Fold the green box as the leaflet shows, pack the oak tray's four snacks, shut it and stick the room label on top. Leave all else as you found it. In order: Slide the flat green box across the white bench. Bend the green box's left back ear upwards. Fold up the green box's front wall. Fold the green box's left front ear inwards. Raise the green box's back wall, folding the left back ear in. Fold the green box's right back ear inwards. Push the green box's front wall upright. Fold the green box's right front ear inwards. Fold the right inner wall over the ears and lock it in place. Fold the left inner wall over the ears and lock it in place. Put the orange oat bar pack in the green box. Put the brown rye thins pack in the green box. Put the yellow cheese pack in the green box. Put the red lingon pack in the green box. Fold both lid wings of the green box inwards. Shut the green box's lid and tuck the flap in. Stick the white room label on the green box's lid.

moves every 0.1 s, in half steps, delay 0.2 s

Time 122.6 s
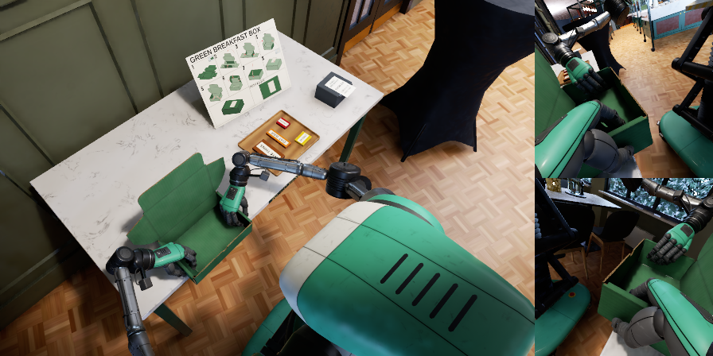C558 R487765378524593474443492418004t522539623i520558624m504557624r488556620l472557609e563712387 L447761332535593487429518432016t514466623i519435625m504435624r487435620l473436609e450712253

L489502491530486479500t507468484i501523491m500511496r501504499l500503499
L492500497517490486500t508468485i501525491m500513496l501504499
L494502503492498501500
L497504506473506511500
L499508508465510513500
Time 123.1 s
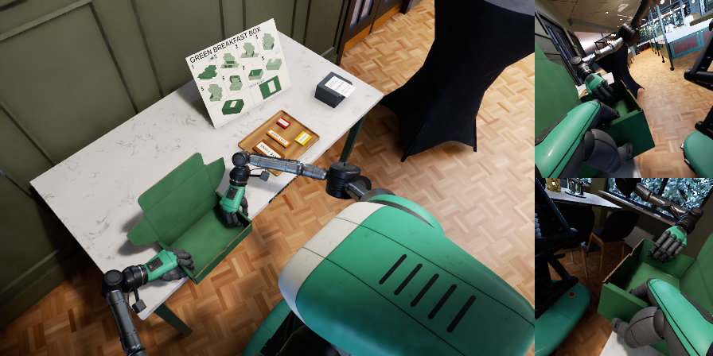C558 R487765378524593474443492418004t522539623i520558624m504557624r488556620l472557609e564712387 L447762331546589503436535431011t515463623i523437625m504438624r488437620l473437609e452715248

L501508506471508511500
L500508502483504508500
hold
hold
L500508502489506509500
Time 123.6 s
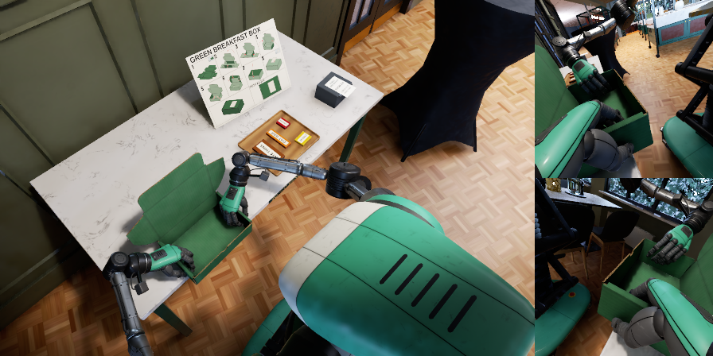C558 R487765378524593474443492418004t522539623i520558624m504557624r488556620l472557609e563712387 L447762332537592485430517430010t516464623i524438625m504439623r488438620l473439609e451712254

L500508504482510518500
L498506500495504509500t505468483m501508497r500501500
L493504495515494492500
L491504493526488481500
L491502493530488479500
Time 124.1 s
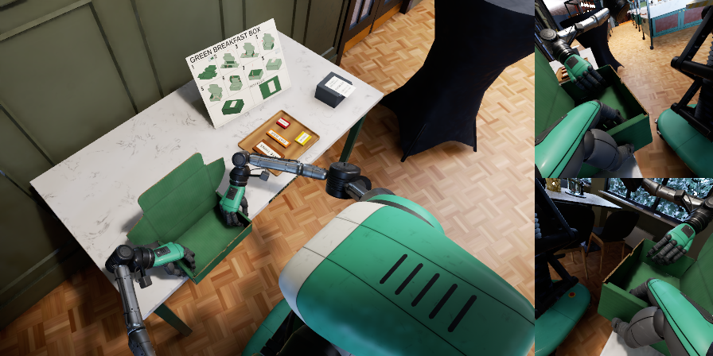C558 R487765378524593474443492418004t522539623i520558624m504557624r488556620l472557609e563712387 L447762332534593484429514431010t516464623i524439625m504439623r488438620l473439609e450711254

L491500493530488479500e509516465
L493500495528488481500t505468484i496524490m500510497r500502500l500501500
L494500501505496493500
L494502505484502506500
L497506508469506513500t506467483i502519491m501507496r500501500l502504499
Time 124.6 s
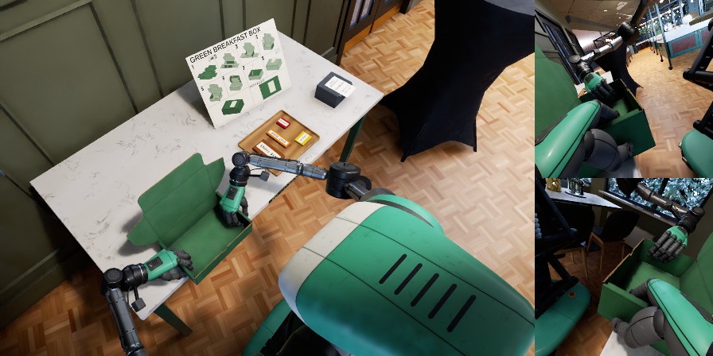C558 R487765378524593474443492418004t521539623i520558624m504557624r488556620l472557609e563712387 L447761331546588504436536432006t515463623i518441624m504442624r488440620l472437609e452715248

L499508510469508513500
L499508508477506510500t506467483i503521491m501508496r500501500
Lr500501500l499499501
hold
hold
